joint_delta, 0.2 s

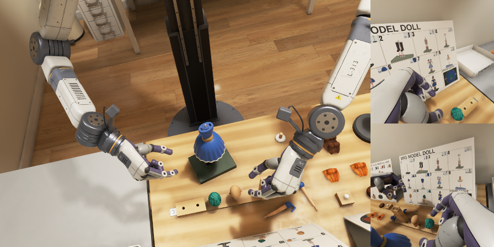R joints 7 40 -27 94 88 -34 9, 506 -142 192, -7 82 -57, 100 9 0, 29, tips 15 16 124, 15 77 125, 6 44 74, -10 40 66, -21 40 59. L joints 75 30 -119 70 8 13 128, 607 53 180, -21 -65 -73, -95 31 0, 15, tips 15 -26 124, 15 -68 126, 6 -44 74, -10 -40 66, -21 -39 60. Torso joints 867. Base. Camera 855 -56 861, -57 -3 -82, 16 97 -15

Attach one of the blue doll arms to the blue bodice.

R500500500500500500500499t500500500i500500500m500500499r500500500l500500500 L431517561463511429471499t500500500i500500500m500500500r500499500l500500500
